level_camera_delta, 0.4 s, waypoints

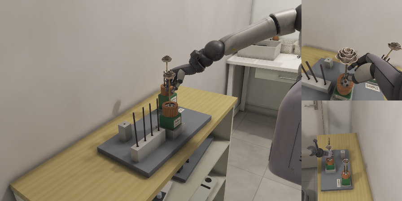R 52 353 823, -46 79 -41, -66 1 75, 4, tips 13 27 105, 13 51 105, 5 36 62, -8 34 56. Base. Camera 548, -2 43 90, 100 5 0

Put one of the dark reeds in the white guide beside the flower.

R514500509500503499500t500500500i500500500m500500500r500500499 B500500500
